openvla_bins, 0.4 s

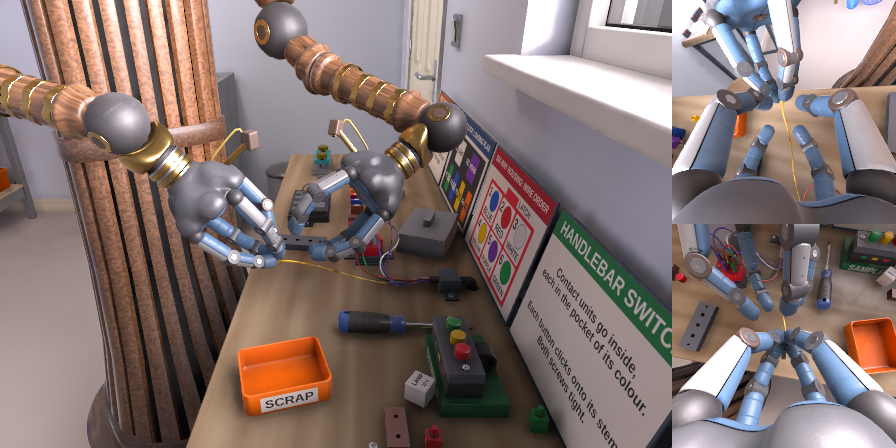R -103 41 749, 67 62 40, -41 76 -50, 6, tips 0 -12 179, 10 0 180, 1 13 181, -12 -1 181. L -43 20 763, -77 63 -6, -54 -60 60, 52, tips 0 36 179, 35 0 179, 0 -36 179, -36 0 179. Base. Camera 1275, -1 -90 -43

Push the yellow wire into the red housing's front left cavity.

128 129 128 128 128 128 0 128 128 128 128 128 128 128 128 128 128 128 128 128 128 128 128 128 128 68 128 128 128 128 128 128 128 128 128 128 128 128 128 128 128
